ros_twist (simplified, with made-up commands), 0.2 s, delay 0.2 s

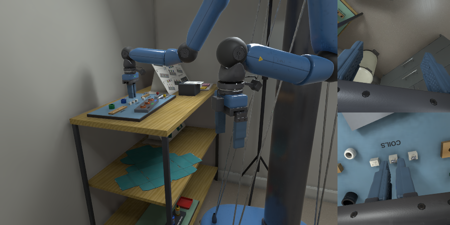R 492 -498 918, 0 0 -100, 59 81 0, 14. L 288 215 939, 0 0 -100, 0 100 0, 94. Base. Camera 578 749 1200, -21 -93 -30, -97 24 -5

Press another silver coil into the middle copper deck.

right_twist: {linear: {x: -0.001, y: 0.001, z: -0.031}, angular: {x: 0.00, y: 0.00, z: 0.00}}
right_gripper: {position: 0.014}
left_twist: {linear: {x: 0.000, y: 0.000, z: 0.000}, angular: {x: 0.00, y: 0.00, z: 0.00}}
left_gripper: {position: 0.094}
cmd_vel: {linear: {x: 0.000, y: 0.000}, angular: {z: 0.00}}
